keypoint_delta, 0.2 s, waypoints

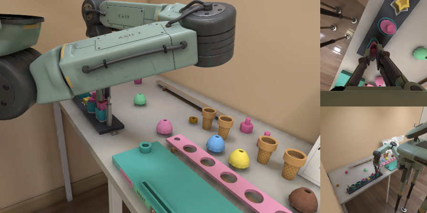R -173 268 673, -1 100 -1, 39 1 92, 13. Base. Camera 370, 2 41 91, 100 -6 0

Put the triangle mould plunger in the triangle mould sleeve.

R500509500505500512495500488 B500500500
